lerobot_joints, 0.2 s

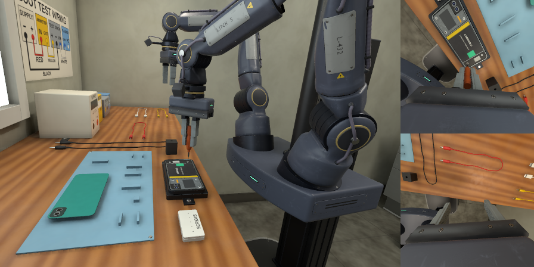R joints -1 0 -11 95 -20 81 -16, 370 -361 1037, 1 -1 -100, 14 -99 1, 80. L joints -19 31 18 106 -30 60 -78, 382 26 900, 0 0 -100, 74 -68 0, 13. Torso joints 438. Camera 550 571 1085, -33 -90 -27, -94 32 7
{"right_j1.pos": -1.4, "right_j2.pos": 0.2, "right_j3.pos": -11.5, "right_j4.pos": 95.0, "right_j5.pos": -20.3, "right_j6.pos": 81.2, "right_j7.pos": -15.8, "right_grip.pos": 73, "left_j1.pos": -19.0, "left_j2.pos": 31.1, "left_j3.pos": 18.5, "left_j4.pos": 106.4, "left_j5.pos": -29.7, "left_j6.pos": 60.1, "left_j7.pos": -77.9, "left_grip.pos": 12, "t1.pos": 437.6}

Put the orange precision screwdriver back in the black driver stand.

{"right_j1.pos": -1.4, "right_j2.pos": 0.2, "right_j3.pos": -11.5, "right_j4.pos": 95.0, "right_j5.pos": -20.3, "right_j6.pos": 81.2, "right_j7.pos": -15.8, "right_grip.pos": 73, "left_j1.pos": -13.9, "left_j2.pos": 32.3, "left_j3.pos": 25.3, "left_j4.pos": 106.5, "left_j5.pos": -33.5, "left_j6.pos": 61.8, "left_j7.pos": -106.1, "left_grip.pos": 0, "t1.pos": 437.6}
